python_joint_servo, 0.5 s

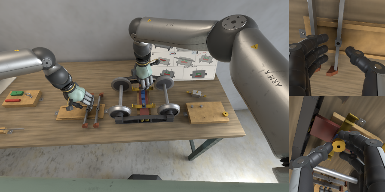R joints 96 -3 -112 60 -72 16 -63, 607 24 119, 1 1 -100, -80 -60 -1, 20, tips 0 -16 144, 23 11 145, 0 22 147, -23 11 144. L joints 92 58 -111 101 -65 2 47, 500 321 63, 1 -12 -99, -7 99 -12, 32, tips 0 25 145, 23 -24 146, 0 -24 147, -23 -24 146. Torso joints 811. Base. Head 1 54. Camera 129 4 677, 58 1 -81, 2 -100 0
right.servo_j([1.671, -0.050, -1.960, 1.039, -1.260, 0.281, -1.094])
right.gripper.move(0.020)
right.move_thumb(0.000, -0.016, 0.144)
right.move_index(0.023, 0.011, 0.145)
right.move_middle(0.000, 0.022, 0.147)
right.move_ring(-0.023, 0.011, 0.144)
left.servo_j([1.601, 1.008, -1.944, 1.769, -1.140, 0.027, 0.817])
left.gripper.move(0.032)
left.move_thumb(0.000, 0.025, 0.145)
left.move_index(0.023, -0.024, 0.146)
left.move_middle(0.000, -0.024, 0.147)
left.move_ring(-0.023, -0.024, 0.146)
torso.move(0.811)
base.move(0.000, 0.000, 0.000)
head.move(0.022, 0.944)

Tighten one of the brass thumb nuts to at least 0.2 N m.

right.servo_j([1.667, -0.042, -1.935, 1.040, -1.282, 0.263, 0.052])
right.gripper.move(0.005)
right.move_thumb(0.000, -0.007, 0.141)
right.move_index(0.023, 0.012, 0.145)
right.move_middle(0.000, 0.010, 0.144)
right.move_ring(-0.023, 0.011, 0.145)
left.servo_j([1.610, 1.013, -1.942, 1.774, -1.149, 0.031, 0.819])
torso.move(0.806)
head.move(0.023, 0.943)
